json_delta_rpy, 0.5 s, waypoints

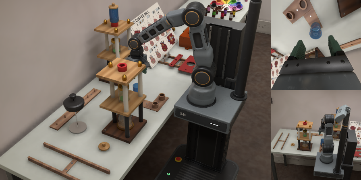R 141 -344 1027, 2 5 -100, 95 -32 1, 70. Base. Camera 1491 477 2006, -70 -44 -57, -51 86 -3

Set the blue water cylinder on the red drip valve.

{"arm": {"position": {"x": -5.7, "y": -8.3, "z": -111.8}, "rotation": {"roll": -2.7, "pitch": 1.4, "yaw": 5.0}}}
